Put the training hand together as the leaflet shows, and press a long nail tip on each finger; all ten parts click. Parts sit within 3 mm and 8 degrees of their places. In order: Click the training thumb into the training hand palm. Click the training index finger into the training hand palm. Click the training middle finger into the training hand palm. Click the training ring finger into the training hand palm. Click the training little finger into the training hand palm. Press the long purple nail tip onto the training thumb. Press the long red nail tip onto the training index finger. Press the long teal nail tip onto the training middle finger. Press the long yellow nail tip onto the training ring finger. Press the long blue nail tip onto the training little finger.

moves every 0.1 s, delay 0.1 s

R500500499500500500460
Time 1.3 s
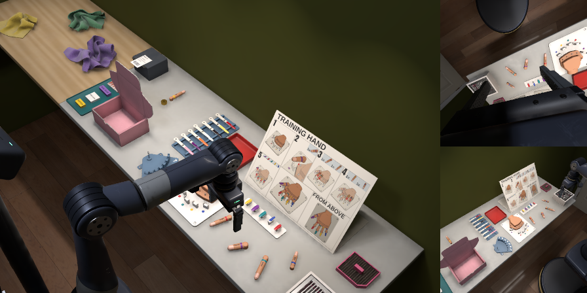C546 R497784457499600500446500584110e426719413

R501506502500501500460
R503517506500503500460
R507531512500506500460
R510545517500508500460
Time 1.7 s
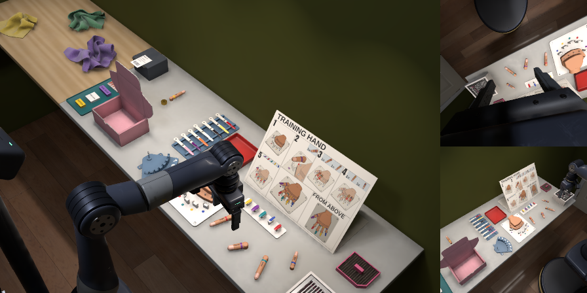C546 R498789459499600500449500586082e427720414

R512554521501509499460
R512557522501510499466
R512558523501511500500
R512558523501511500500
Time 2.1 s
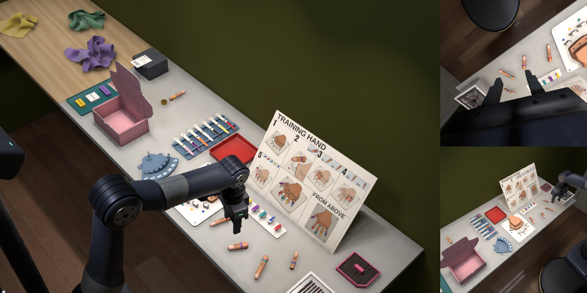C546 R503813468499600500461500592046e437723422

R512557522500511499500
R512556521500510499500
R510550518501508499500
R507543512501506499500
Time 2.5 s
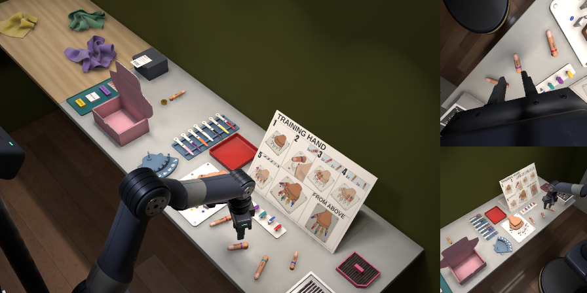C546 R508838478499600499476501597035e451731434

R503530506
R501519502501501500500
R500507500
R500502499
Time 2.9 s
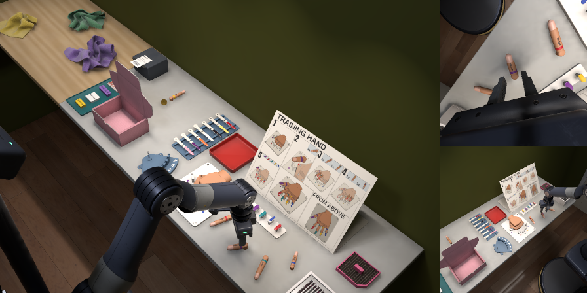C546 R509850481500600500480500598035e458738440

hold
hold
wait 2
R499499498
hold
